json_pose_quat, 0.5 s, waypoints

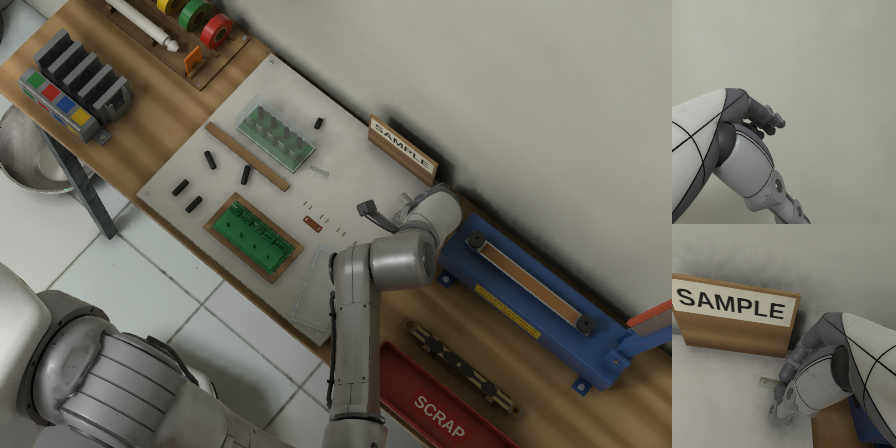R 572 -380 3, 19 37 -91, 89 -46 0, 0, tips 18 40 122, 19 62 123, 7 47 76, -11 43 69. L 442 54 699, 36 -89 -28, -91 -26 -33, 104, tips 9 10 133, 25 -112 135, 7 -113 135, -11 -113 131. Camera -13 -516 1665, 29 13 -95, 44 -90 1
{"right": {"position": [0.572, -0.380, 0.003], "rotation": [0.110, -0.836, -0.506, -0.183], "gripper": 0.000, "thumb": [0.018, 0.040, 0.122], "index": [0.019, 0.062, 0.123], "middle": [0.007, 0.047, 0.076], "ring": [-0.011, 0.043, 0.069]}, "left": {"position": [0.442, 0.054, 0.699], "rotation": [0.243, 0.575, -0.557, 0.548], "gripper": 0.104, "thumb": [0.009, 0.010, 0.133], "index": [0.025, -0.112, 0.135], "middle": [0.007, -0.113, 0.135], "ring": [-0.011, -0.113, 0.131]}}

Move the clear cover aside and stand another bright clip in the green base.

{"right": {"position": [0.572, -0.381, 0.020], "rotation": [0.111, -0.836, -0.506, -0.183], "thumb": [0.018, 0.044, 0.121], "index": [0.019, 0.059, 0.123], "middle": [0.007, 0.047, 0.073], "ring": [-0.011, 0.044, 0.065]}, "left": {"rotation": [0.242, 0.575, -0.557, 0.548]}}
